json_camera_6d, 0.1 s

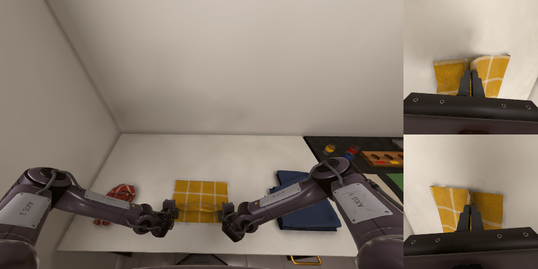R 118 381 727, 2 21 98, -2 98 -21, 2. L -147 373 736, 1 21 98, 2 -98 21, 2. Base. Head 0 46. Camera 1637, 0 -70 -72
{"right": {"position": [0.118, 0.381, 0.727], "rotation": [1.000, 0.018, -0.020, -0.021, 0.978, -0.207], "gripper": 0.002}, "left": {"position": [-0.147, 0.373, 0.736], "rotation": [-1.000, -0.018, 0.012, 0.020, -0.978, 0.209], "gripper": 0.002}, "base": [0.000, 0.000, 0.000], "head": [0.001, 0.799]}

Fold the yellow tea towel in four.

{"right": {"position": [0.117, 0.397, 0.730], "rotation": [1.000, 0.012, -0.013, -0.014, 0.986, -0.169], "gripper": 0.003}, "left": {"position": [-0.147, 0.387, 0.740], "rotation": [-1.000, -0.015, 0.016, 0.017, -0.985, 0.170], "gripper": 0.003}, "base": [0.000, 0.000, 0.000], "head": [0.001, 0.800]}
